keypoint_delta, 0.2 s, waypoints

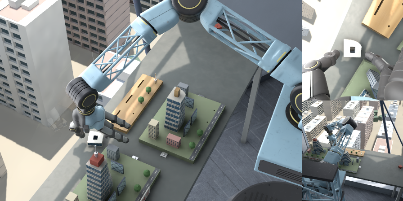R -217 1410 1179, 4 98 19, 100 -4 -5, 70, tips 0 -48 176, 30 125 157, 0 46 178, -30 122 159. Base. Camera 1466, 0 72 69, 100 0 0

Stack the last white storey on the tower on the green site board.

R501502500495500503504501501t500500500i500500501m500500500r500503497
